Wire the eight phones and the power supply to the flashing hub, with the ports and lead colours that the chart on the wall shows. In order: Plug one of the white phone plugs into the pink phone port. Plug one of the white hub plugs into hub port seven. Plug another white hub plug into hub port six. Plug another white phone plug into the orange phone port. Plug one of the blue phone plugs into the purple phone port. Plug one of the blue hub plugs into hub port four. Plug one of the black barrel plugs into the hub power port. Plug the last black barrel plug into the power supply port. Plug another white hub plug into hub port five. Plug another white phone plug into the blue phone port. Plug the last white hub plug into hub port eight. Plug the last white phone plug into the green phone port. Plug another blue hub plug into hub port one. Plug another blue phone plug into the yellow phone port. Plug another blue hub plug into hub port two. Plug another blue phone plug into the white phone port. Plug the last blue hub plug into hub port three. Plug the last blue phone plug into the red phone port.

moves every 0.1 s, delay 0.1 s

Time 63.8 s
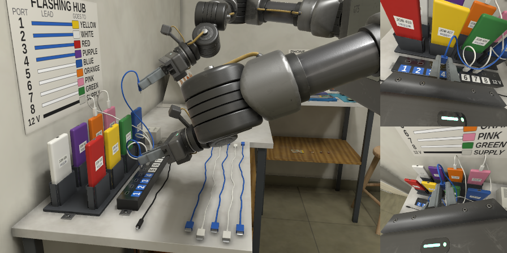C516 R463537474418553480476500597011e534483548 L466580449411543516517499599015e510527369

hold
hold
hold
hold
L500503503
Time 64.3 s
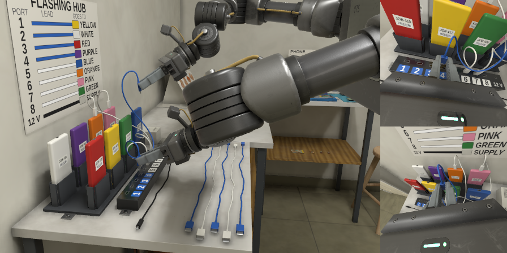C516 R463537474418553480476500597011e534483548 L465581450411543514516499599015e510528371

L500506505499499500500
L500509507
L500509505
L500508503
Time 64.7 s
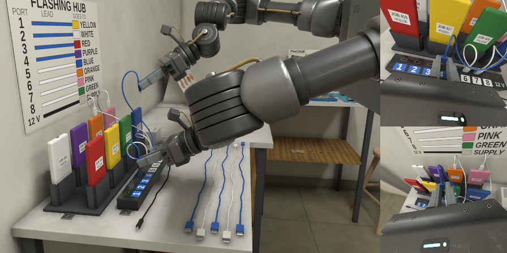C516 R463537474418553480476499597011e534483548 L465583452411543513515500599015e511529373

L500508501
L500508500
L500508500
L500508500
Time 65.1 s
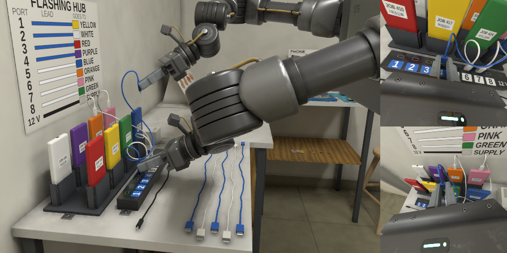C516 R463537474418553480476499597011e534483548 L465586452411543513515500599015e511530375

L500510500
L500512500
L500513500
R499501500499500500500 L499513500
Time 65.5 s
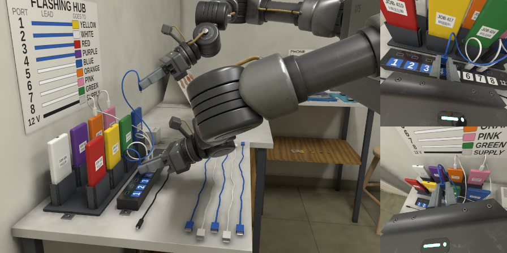C516 R464537474418553480476499597011e534483548 L465588452410541513514500599015e511529377

hold
L499506500
R497501501 L499504500
L499503500
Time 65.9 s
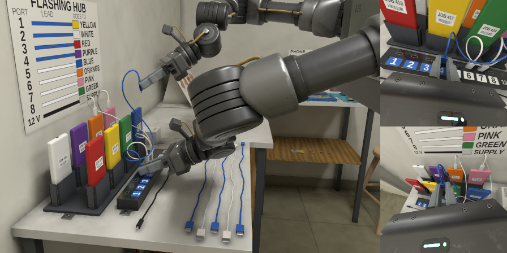C516 R464537474418553480476500597011e534483549 L465589452410541513514500599015e511529377

hold
hold
L500503500500501499500
hold
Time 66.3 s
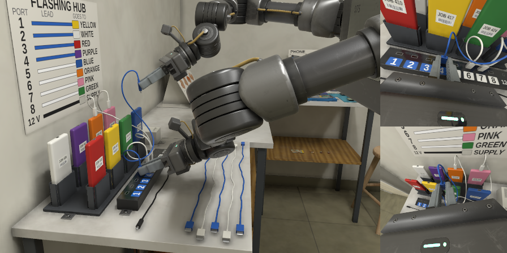C516 R464537474418553480476500597011e534483549 L465589452410542513514500599015e511530377

hold
L500501500
L500499500
hold
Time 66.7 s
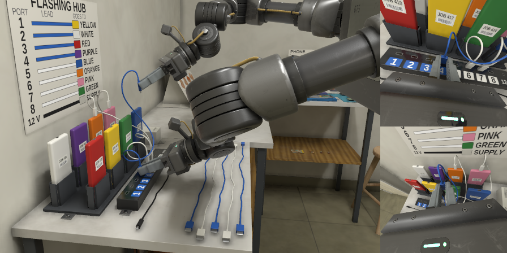C516 R463537474418553480476500597011e534483549 L465589452411542514515500599015e511529376

hold
hold
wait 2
L500499500500500500510
L500500500
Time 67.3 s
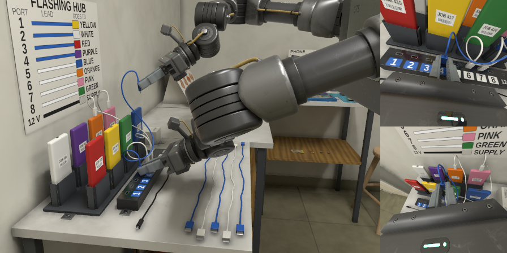C516 R463537474418553480476500597011e534483549 L465589452411543514515500599015e511529376

hold
hold
hold
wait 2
L503498500
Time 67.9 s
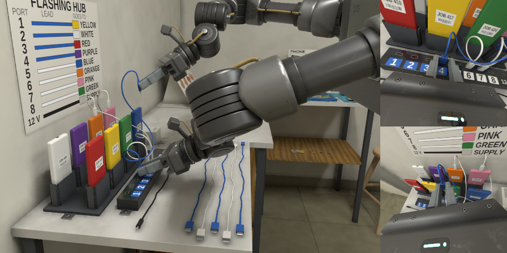C516 R463537474418553480476500597011e534483549 L465589452411543514515500599025e511529376

L508495499
L514492497
R500500499 L518489495500502499500
R496501498500501501500 L520489492499505498500
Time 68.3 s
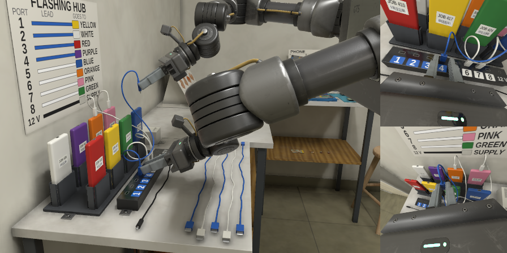C516 R463537474418553480476500597011e534483549 L469587452411543514515500599025e511530375

R489502496500502501500 L518489488498508497500
R478504492500505503500 L514493484498512495500
R468506488500507505500 L508495482498515493500
R459509484500510506500e480513465 L505497480497517492500e496481457
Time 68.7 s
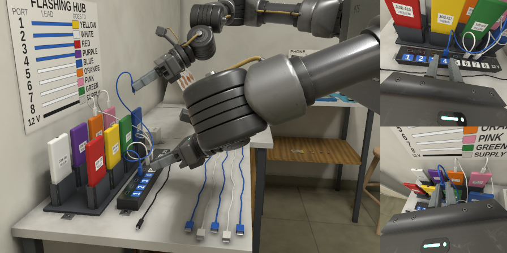C516 R458538472416551483480500598011e532484546 L475583447416548524527501596025e510528365

R453510482499511507500e478514458 L504498479497518491500
R454511481499512506500 L504499478496518491500
R459512481499512505500 L504498477494518491500
R467512482500512504500 L504498476492517490500
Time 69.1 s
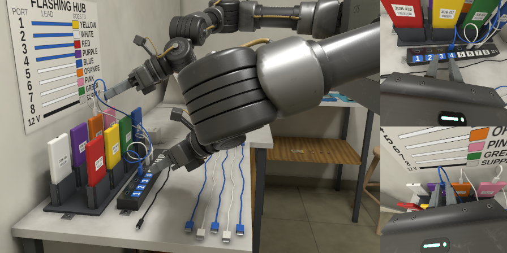C516 R441542465411545495494500600011e524490530 L477582439429558539549501587025e510520349

R472513483500512502500 L503497475491516490500
R478512484500511501500 L501498475490515490500
R482510485500510501500 L501498474489515490500
R487508489500507501500 L501497473488514490500
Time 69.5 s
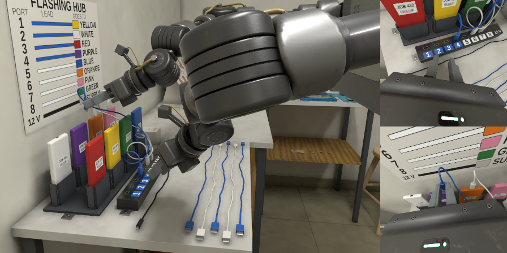C516 R430547459410543509509500600011e519496513 L478582429446571545567504574025e510511338

R492505493500505500500 L502497473488514490500
L502497474488514490500
L502497474488515490500
L501497473488515491500e499476497
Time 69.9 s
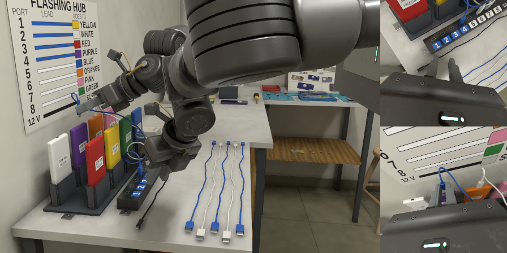C516 R427549456411543514515500599011e518500503 L479580419465584541580504560025e511501333

L502497473489514491500e500478499
L502497475490513491500e500481501
L502497479491511492500e499484503
L501498484493508494500
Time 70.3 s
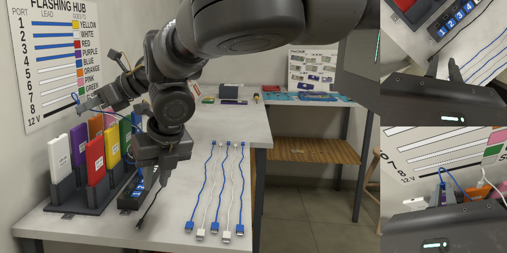C516 R427549456411542514515500599011e518500503 L479579409482592534590501543025e511493331

L500497490495505496500
L501500494497503498500
hold
hold
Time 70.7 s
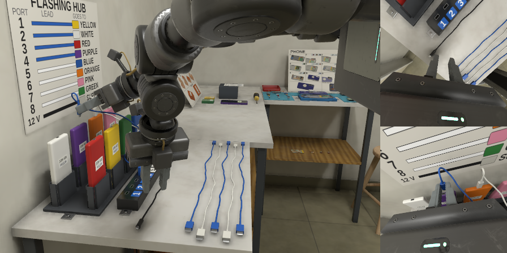C516 R427549456411543514515500599011e518500503 L480579405489595529593500537025e511489333

L500500500
R500500500
R499501499
R498504497
R498506495
R499508494
